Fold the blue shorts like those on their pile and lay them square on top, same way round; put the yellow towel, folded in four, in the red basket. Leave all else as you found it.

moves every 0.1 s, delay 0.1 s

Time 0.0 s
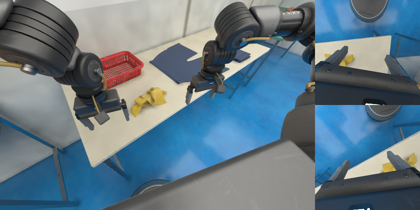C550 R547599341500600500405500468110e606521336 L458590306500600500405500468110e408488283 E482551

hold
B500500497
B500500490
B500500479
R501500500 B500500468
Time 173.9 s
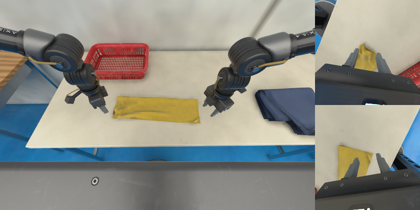C558 R562626324500600500542500409051e615527318 L435625328500600500458500591059e384525316 E500558

L503500505500516500500
L503500505500517500500
L503500505500517500500
L503501505500517500500
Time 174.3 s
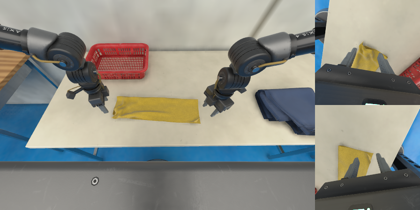C558 R562626324500600500542500409051e615527318 L436626330500600500480500598063e385525317 E500558

L503501505500516500500
L503501505500516500500e504497502
L502500504500516500500e505497502
L502500504500517500500e502497501
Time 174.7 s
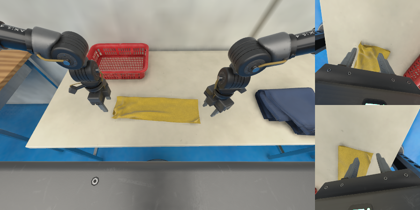C558 R562625324500600500542500409051e615527318 L437626332500600500503500600063e387524318 E500558

L503500504500517500500e503499502
L503501505500517500500e503500502
L502501505500516500500e503499502
L502501504500517500500
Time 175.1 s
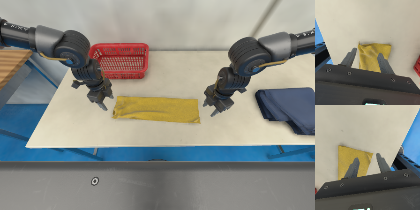C558 R562625324500600500542500409051e615527318 L438626334500600500527500596063e389524318 E500558

L502501504500517500500
L503501504500517500500
L502501504501516500500
L502501504501516500500
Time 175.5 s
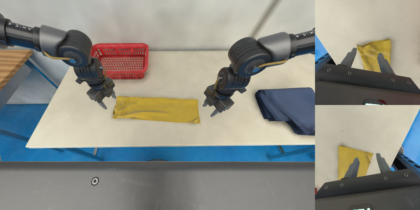C558 R562626324500600500542500409051e615527318 L439627335500600500549501587063e390524319 E500558

L502501503500516500500
L502502503500517500500
L502503503500517500500
L502503504500517500500e504499502
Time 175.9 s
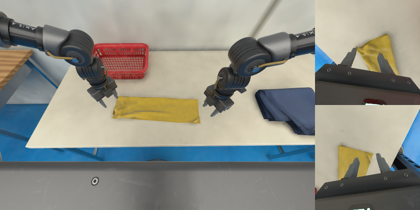C558 R562626324500600500542500409051e615527318 L440627337500600500569500573063e391525320 E500558

L502503504500516500500e504498502
L502503503500516500500e504499502
L502504503500516500500
L502505503500517500500e500507502
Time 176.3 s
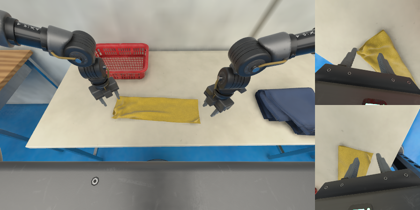C558 R562626324500600500542500409051e615527318 L440629338500600500584500555063e393525321 E500558

L501505503500517500500e498512502
L501506503500517500500e498511502
L501505503500516500500
L502506503500516500500
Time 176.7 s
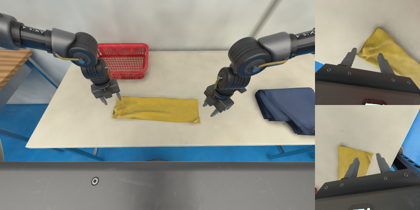C558 R562626324500600500542500409051e615527318 L441631339500600500594500533063e393529322 E500558

L502506503500516500500
L501506503500517500500
L501506502500516500500
L501506502500515500500
